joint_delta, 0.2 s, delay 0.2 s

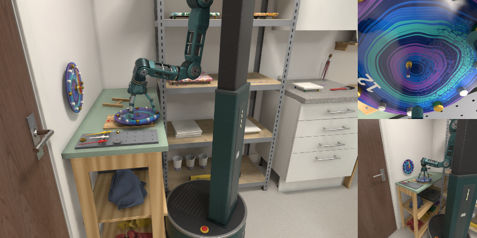R joints -59 2 104 -39 -95 -110, 301 237 924, -2 -2 -100, -95 32 2, 145, tips 0 -84 153, 65 37 156, -73 42 152. Torso joints 825. Base. Camera -448 1109 1330, 47 -80 -38, -86 -50 0

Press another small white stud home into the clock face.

R454547446470401651503t500500500i507505497m500500500 B500500500
